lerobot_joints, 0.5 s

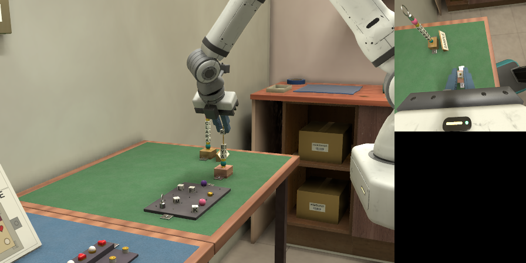R joints 9 31 114 -47 51 -47, 502 -197 141, -16 -55 -82, -96 28 -1, 14. Torso joints 572. Base. Camera 358 1130 430, 16 -96 -22, -99 -16 -2
{"j1.pos": 8.9, "j2.pos": 31.1, "j3.pos": 113.9, "j4.pos": -47.1, "j5.pos": 50.8, "j6.pos": -46.6, "grip.pos": 12, "t1.pos": 572.5, "forward.pos": 0.0, "left.pos": 0.0, "turn_left.pos": 0.0}

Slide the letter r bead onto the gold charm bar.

{"j1.pos": 8.9, "j2.pos": 34.5, "j3.pos": 114.3, "j4.pos": -49.4, "j5.pos": 48.4, "j6.pos": -43.0, "grip.pos": 19, "t1.pos": 572.5, "forward.pos": -0.1, "left.pos": 0.0, "turn_left.pos": 0.0}
